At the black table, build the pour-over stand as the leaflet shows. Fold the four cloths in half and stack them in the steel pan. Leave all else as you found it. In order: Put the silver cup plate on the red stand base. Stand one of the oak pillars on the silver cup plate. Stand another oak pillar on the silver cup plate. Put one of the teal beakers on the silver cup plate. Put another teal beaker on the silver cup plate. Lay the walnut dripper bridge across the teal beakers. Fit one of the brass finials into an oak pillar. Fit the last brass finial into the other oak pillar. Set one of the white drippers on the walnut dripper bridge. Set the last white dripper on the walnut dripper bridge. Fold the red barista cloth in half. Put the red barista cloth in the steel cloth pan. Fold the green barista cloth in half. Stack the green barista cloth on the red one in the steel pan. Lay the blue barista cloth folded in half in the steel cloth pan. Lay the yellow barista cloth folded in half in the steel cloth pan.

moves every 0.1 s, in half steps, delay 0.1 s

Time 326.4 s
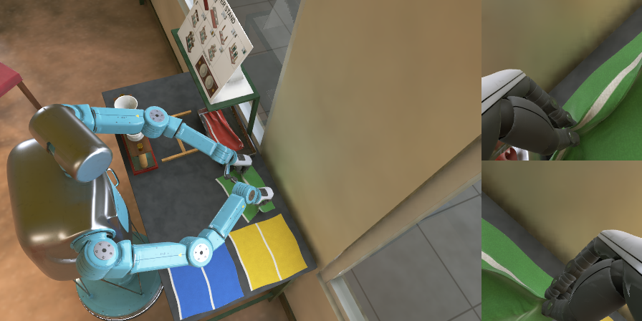C560 R559856404500600500592500539000t515528624i520541622m505540622e496802334 L541865444501600501408501461000t516462625i522450626m504454625e451793452

R499484498 L496470499501500497500e498478526
R497484497501500497500 L496466499501500497500
R497480497503500495500 L494460500501500497500
R496478495503500495500 L492458501501500497500
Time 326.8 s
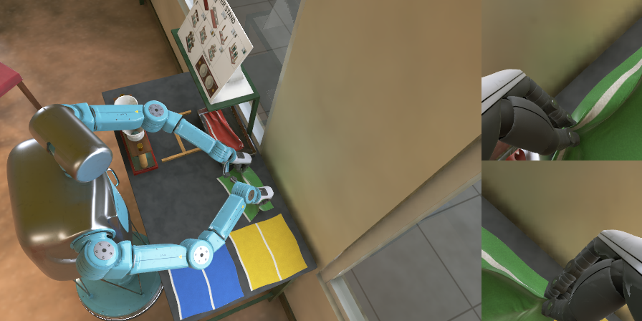C560 R559853404502600501592498539000t515528624i520541622m505540622e496802332 L540860444503600501408504461000t516462625i522450626m504454625e450790457

R494476496503500495500 L492456501503500495500
R492476494503500495500 L489458499
R486474494502500493500 L484458497501500496500
R481472493502500493500 L479460494502500493500
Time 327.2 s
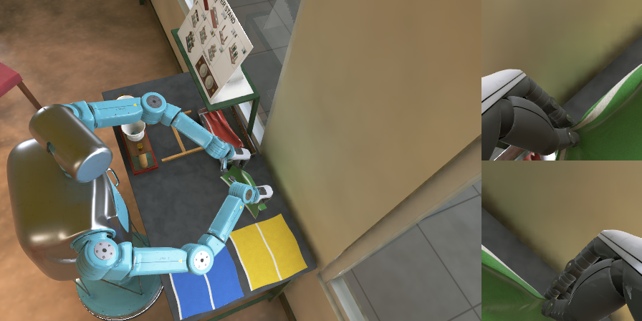C560 R558848403506600503592493539000t515528624i520540622m505540622e497803328 L538851444506600503408507461000t516462625i522450626m504454625e448786463

R475470493502500493500 L475464493504500492500
R472468492504500492500e503498470 L472466492504500492500e485478530
R472468490504500492500 L470466493502500493500
R472470490502500493500 L470468491503500495500
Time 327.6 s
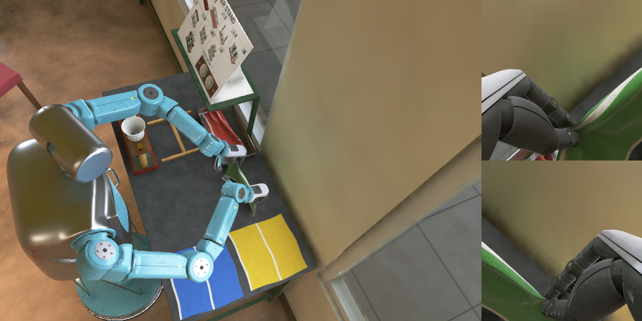C560 R554842401511599505591488539000t515528624i520540622m505540622e497803322 L534843443512599505409513461000t516462625i522450626m504454625e445782470

R467476490503500495500 L467474490503500495500
R462482487503500495500 L464480486503500495500
R459488484503500495500 L460488486503500495500
R459494484 L459494484503500495500
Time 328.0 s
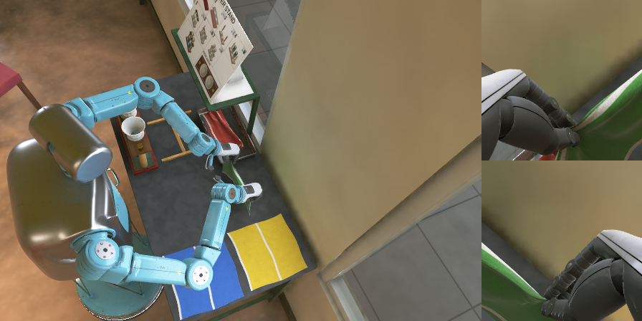C560 R546836399517598507590482539000t515528624i520540622m505540622e496805315 L526837440517598507410518461000t516462625i522450626m504454625e441780476

R459500484501500497500 L457500484
R459502484501500496500 L458502482501500497500e489500512
R458502482501500496500 L458502482501500497500
R458500482501500497500 L458500482503500495500
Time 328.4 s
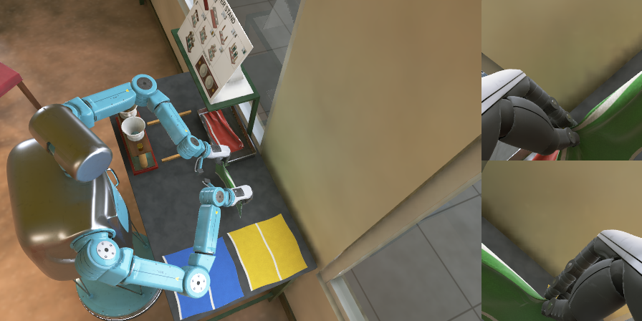C560 R537836395520598508590479538000t515528624i520540622m505540622e494808309 L517837437520598508410521462000t516462625i522450626m504454625e438780479

R457500482501500497500 L457502482
R459500484501500496500e493506479 L459502484501500497500
R463502484501500497500e494504481 L464500486501500497500
R469502487501500497500e495506485 L469500487501500497500
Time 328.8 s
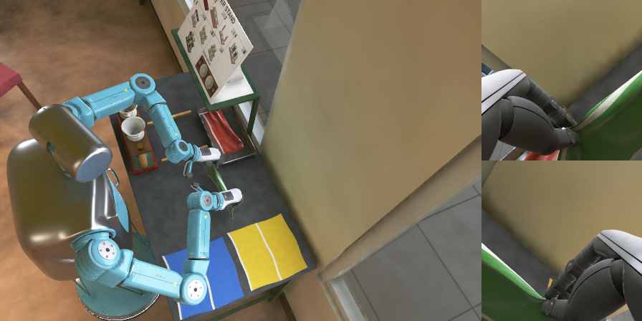C560 R529836392522597509589476538000t515528624i520540622m505540622e493809306 L509837434522597509411524462000t516462625i522450626m504454625e436782480

R476500491e494506489 L475500489501500497500
R484500495e496504493 L483502493
R492500496
R497502499500500500500 L497500499
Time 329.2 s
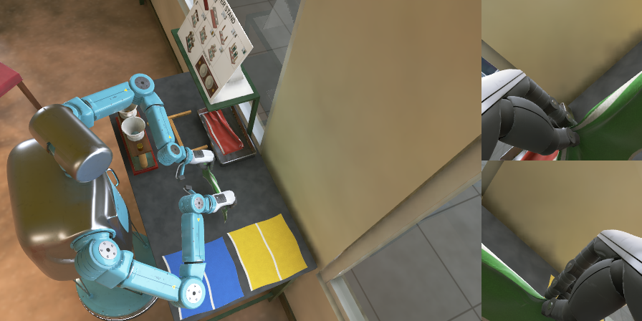C560 R524836390523597510589475538000t515528624i520540622m505540622e491810303 L504837432524597510411526462000t516462625i522450626m504454625e435783481

R500500500
hold
hold
hold
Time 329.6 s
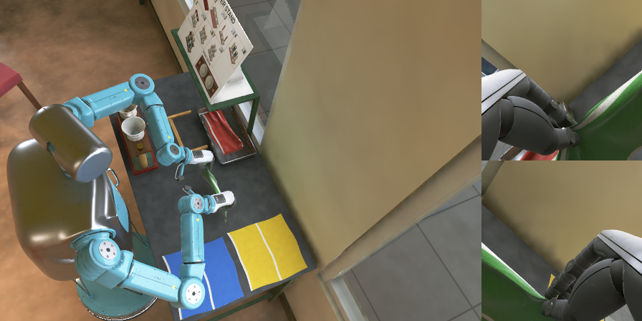C560 R524836390523597510589475538000t515528624i520540622m505540622e491811303 L504837431524597510411526462000t516462625i522450626m504454625e435783481

hold
hold
hold
hold
